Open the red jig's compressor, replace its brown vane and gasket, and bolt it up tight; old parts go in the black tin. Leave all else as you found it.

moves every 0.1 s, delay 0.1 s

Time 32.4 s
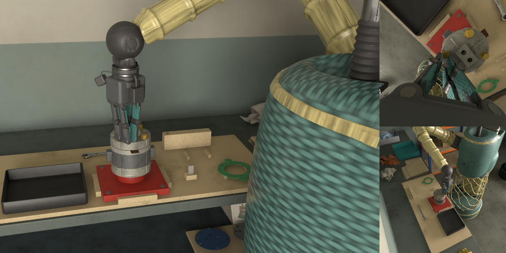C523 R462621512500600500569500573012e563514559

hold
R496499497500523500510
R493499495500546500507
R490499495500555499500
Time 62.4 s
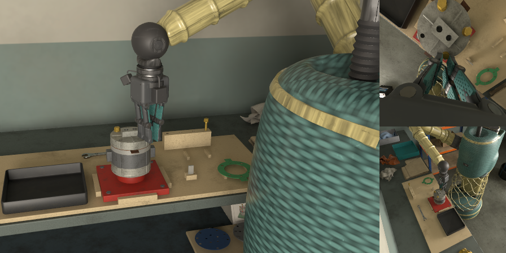C523 R477622517500600500570500572012e578519567

R505499509500450500500
R503499509501450500500e508524515
R501499510501450500500
R500499509501456500510
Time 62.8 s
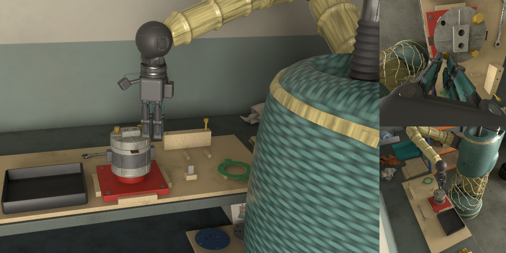C523 R478622520500600500500500600012e582530574

R500499502501489500507
R501500494500527500500
R499500490500546499500
R498500490500550499500e492480488
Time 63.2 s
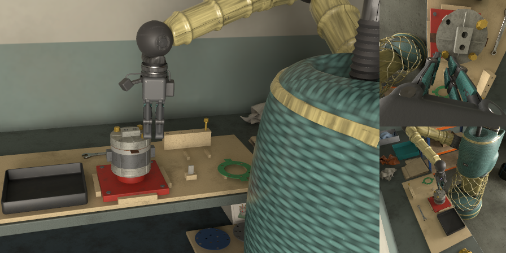C523 R479622520500600500502500600019e582532575

R497499491500551500500e492480487
R495499491500551500500
R494500492500551500500
R492500493500552500500
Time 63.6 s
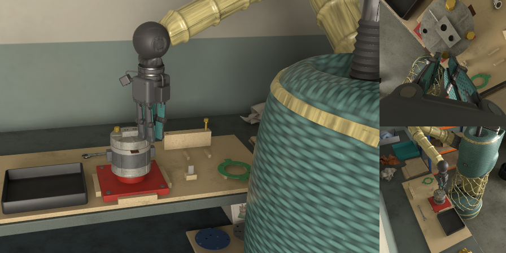C523 R477621517500600500571500570019e578522569

R491499496499553500500
R490499498499554500500
R489500499500555500488e487477478
R494499499500526500500e494490490
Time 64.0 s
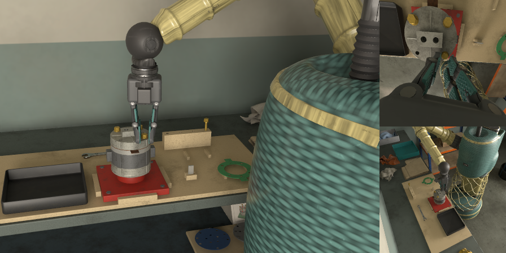C523 R473622515500600500600499496019e573511560

R504499500500480500500e506510510
R510499501500452501500e513522521
R511499503501445501500e515526523
R510499505501446500500
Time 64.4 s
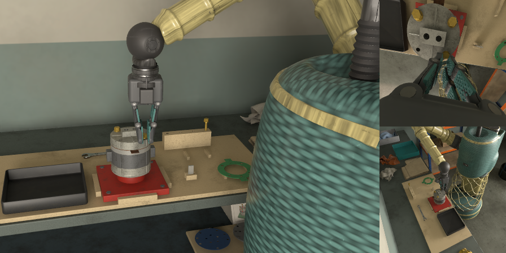C523 R474622515500600500596500527012e574513561

R508499507500447499500
R507499508501447500500
R505499509501448500500
R503499510501448500500
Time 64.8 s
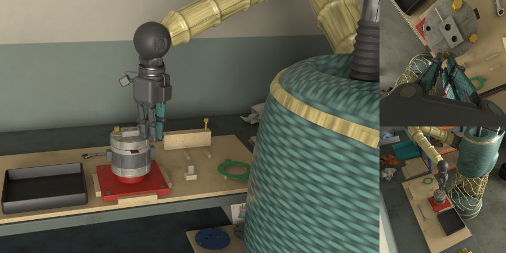C523 R478622518500600500547500588012e579524570

R501499510501449500500
R500499510501451500500e506521512
R499499507501467501500e505515509
Re501506503
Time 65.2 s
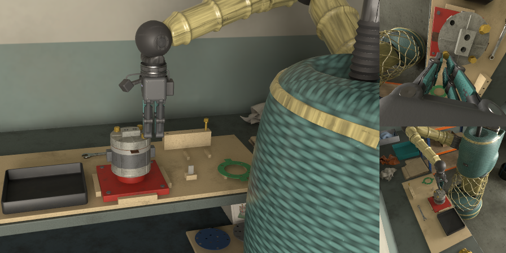C523 R478622522501600500476501597012e582533576

hold
R500499500501500500500
hold
R500499500500502500510
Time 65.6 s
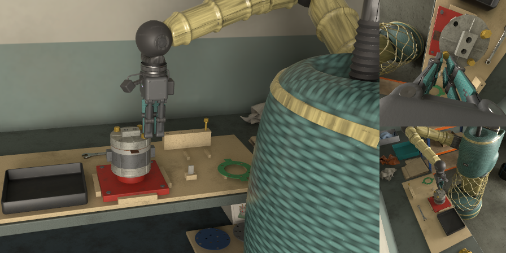C523 R478622522500600500471500596012e582535577

R500499497500517500507
R500499493500537500500
R500500489500547500500
R499500490500549500500
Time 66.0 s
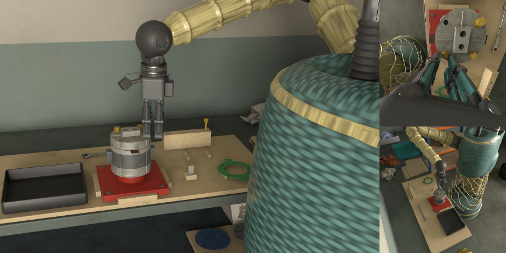C523 R478621520500600500508500600019e582531575

R497500491500550500500
R494499492499550500500e490480486
R492499493499551500500e489481485
R492500494500553500500e488478482
